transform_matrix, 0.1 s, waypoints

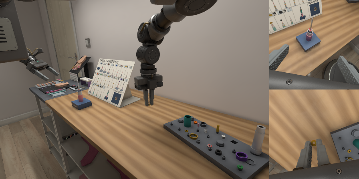R 390 -470 126, 1 0 -100, 51 -86 1, 12. L 542 129 210, 13 -72 -68, -98 -18 0, 110. Camera -221 -543 390, 93 21 -31, 20 -98 -5
right matrix: 0.859 0.512 0.006 0.390 0.512 -0.859 -0.004 -0.470 0.003 0.007 -1.000 0.126; gripper: 0.012
left matrix: 0.119 -0.984 0.134 0.542 -0.666 -0.180 -0.724 0.129 0.736 -0.003 -0.677 0.210; gripper: 0.110

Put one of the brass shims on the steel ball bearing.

right matrix: 0.880 0.474 0.002 0.430 0.474 -0.880 -0.002 -0.375 0.001 0.003 -1.000 0.143; gripper: 0.010
left matrix: 0.127 -0.982 0.140 0.542 -0.668 -0.189 -0.720 0.130 0.733 -0.002 -0.680 0.211
